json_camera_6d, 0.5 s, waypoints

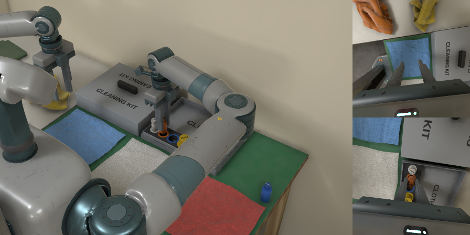R -45 22 1486, 0 76 65, 58 -53 62, 24. L -378 -83 1426, 0 76 65, 58 -53 62, 49. Base. Camera 1048, 0 -76 -65
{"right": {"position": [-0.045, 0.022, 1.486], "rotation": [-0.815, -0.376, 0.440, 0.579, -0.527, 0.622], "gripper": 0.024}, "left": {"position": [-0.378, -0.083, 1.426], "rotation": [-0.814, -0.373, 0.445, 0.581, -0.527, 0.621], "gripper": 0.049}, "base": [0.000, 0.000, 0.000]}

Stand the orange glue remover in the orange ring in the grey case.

{"right": {"position": [-0.045, 0.032, 1.493], "rotation": [-0.815, -0.377, 0.440, 0.579, -0.527, 0.622], "gripper": 0.018}, "left": {"position": [-0.378, -0.083, 1.426], "rotation": [-0.814, -0.373, 0.446, 0.581, -0.527, 0.620], "gripper": 0.049}, "base": [0.000, 0.000, 0.001]}
